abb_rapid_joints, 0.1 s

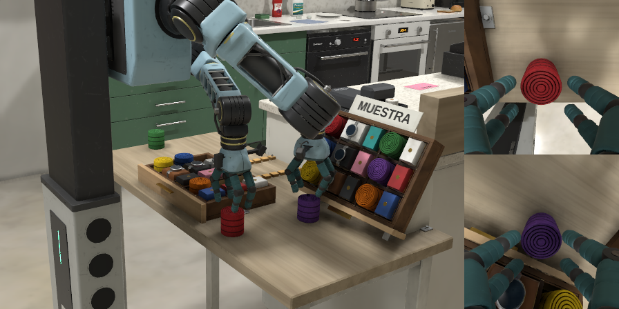R joints 37 39 -65 97 -130 83 111, 423 -171 86, -1 0 -100, -50 87 0, 44, tips 19 -30 131, 19 30 131, -19 30 131, -19 -30 131. L joints 56 -12 -110 86 -123 78 18, 216 -135 85, 0 0 -100, 0 -100 0, 54, tips 19 35 130, 19 -35 131, -19 -36 131, -19 35 131. Torso joints 812. Base. Camera -554 -1282 662, 53 79 -32, 83 -55 1
T_ROB_R: MoveAbsJ [37.1,39.2,-65.1,96.7,-129.8,82.7,111.0], vmax, fine, tool0;
T_ROB_R: g_MoveTo 43.8;
T_ROB_R: Set_thumb [18.7,-30.0,131.2];
T_ROB_R: Set_index [18.6,30.0,130.8];
T_ROB_R: Set_middle [-18.6,29.8,130.8];
T_ROB_R: Set_ring [-18.6,-29.6,130.7];
T_ROB_L: MoveAbsJ [55.7,-12.1,-110.0,86.1,-123.4,78.1,17.6], vmax, fine, tool0;
T_ROB_L: g_MoveTo 54.4;
T_ROB_L: Set_thumb [18.9,35.4,130.4];
T_ROB_L: Set_index [18.6,-35.2,130.6];
T_ROB_L: Set_middle [-18.6,-35.6,130.8];
T_ROB_L: Set_ring [-18.6,35.4,130.7];
Set_torso [812.1];
Set_base [0.0,0.0,0.0];

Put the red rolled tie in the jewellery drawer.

T_ROB_R: Set_thumb [18.7,-29.9,131.2];
T_ROB_R: Set_index [18.6,29.4,130.8];
T_ROB_R: Set_middle [-18.6,29.2,130.8];
T_ROB_R: Set_ring [-18.6,-29.0,130.7];
T_ROB_L: MoveAbsJ [53.8,-12.6,-111.9,82.6,-124.6,75.5,16.5], vmax, fine, tool0;
T_ROB_L: g_MoveTo 54.8;
T_ROB_L: Set_thumb [18.9,35.5,130.4];
T_ROB_L: Set_index [18.6,-35.5,130.6];
T_ROB_L: Set_middle [-18.6,-35.9,130.8];
T_ROB_L: Set_ring [-18.6,35.7,130.8];
Set_base [0.1,-0.1,0.0];
